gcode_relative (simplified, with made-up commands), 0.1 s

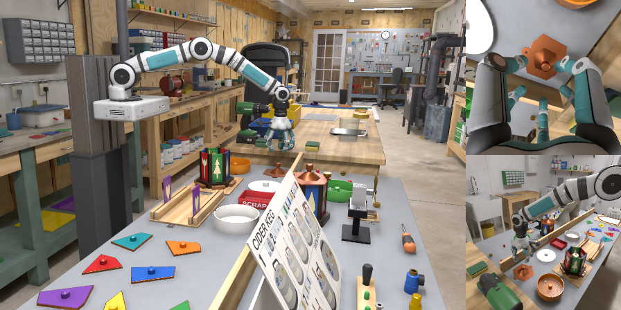R 709 250 130, -1 1 -100, 49 87 0, 76, tips 0 -53 147, 40 -13 147, 24 33 147, -26 36 147, -40 -13 147. Base. Camera 1043 -1468 554, -30 92 -26, 95 31 1

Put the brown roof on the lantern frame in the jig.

G91 G1 X2.8 Y3.1 Z-2.1 A0.0 B0.0 C0.0 S55.4
M100 (thumb) 0.0 3.2 0.0
M100 (index) -3.0 1.1 0.0
M100 (middle) -1.5 -2.3 0.0
M100 (ring) 2.0 -2.8 0.0
M100 (little) 2.9 1.1 0.0
